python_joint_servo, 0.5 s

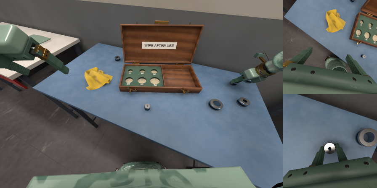R joints 88 70 -87 59 119 -72 -4, 563 -602 28, 36 5 -93, 16 -99 0, 35. L joints 122 68 -77 131 144 -125 107, 409 280 262, 34 0 -94, 0 -100 0, 110. Torso joints 267. Base. Camera 170 -3 443, 60 -2 -80, -4 -100 0
right.servo_j([1.540, 1.227, -1.514, 1.022, 2.076, -1.250, -0.070])
right.gripper.move(0.035)
left.servo_j([2.136, 1.195, -1.350, 2.288, 2.512, -2.175, 1.873])
left.gripper.move(0.110)
torso.move(0.267)
base.move(0.000, 0.000, 0.000)

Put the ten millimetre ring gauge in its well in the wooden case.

right.servo_j([1.666, 1.277, -1.470, 1.131, 2.072, -1.443, 0.087])
right.gripper.move(0.025)
left.servo_j([2.135, 1.196, -1.349, 2.288, 2.511, -2.175, 1.872])
